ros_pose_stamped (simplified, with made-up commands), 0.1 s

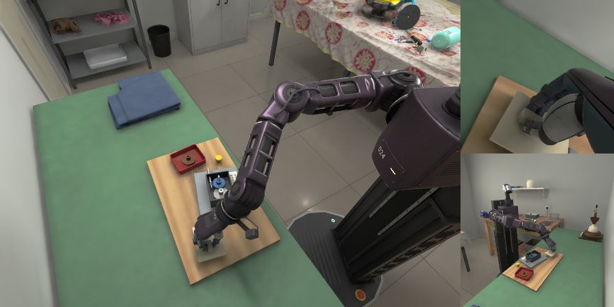R 604 126 61, 0 14 -99, 99 13 2, 7, tips 12 29 104, 20 48 106, 6 49 105, -8 34 51, -18 33 46. Camera 588 368 738, -8 -63 -77, -100 9 3
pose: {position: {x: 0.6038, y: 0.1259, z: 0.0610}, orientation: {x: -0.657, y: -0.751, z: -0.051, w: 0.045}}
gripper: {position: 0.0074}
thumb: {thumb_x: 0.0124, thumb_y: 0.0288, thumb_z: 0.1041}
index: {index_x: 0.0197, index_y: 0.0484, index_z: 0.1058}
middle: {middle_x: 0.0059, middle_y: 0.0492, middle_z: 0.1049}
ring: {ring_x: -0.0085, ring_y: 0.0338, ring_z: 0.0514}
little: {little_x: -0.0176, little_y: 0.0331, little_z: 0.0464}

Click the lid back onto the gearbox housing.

pose: {position: {x: 0.6016, y: 0.1171, z: 0.1044}, orientation: {x: -0.657, y: -0.751, z: -0.051, w: 0.045}}
gripper: {position: 0.0000}
thumb: {thumb_x: 0.0153, thumb_y: 0.0483, thumb_z: 0.0967}
index: {index_x: 0.0176, index_y: 0.0370, index_z: 0.1015}
middle: {middle_x: 0.0049, middle_y: 0.0395, middle_z: 0.1001}
ring: {ring_x: -0.0085, ring_y: 0.0339, ring_z: 0.0505}
little: {little_x: -0.0175, little_y: 0.0329, little_z: 0.0455}
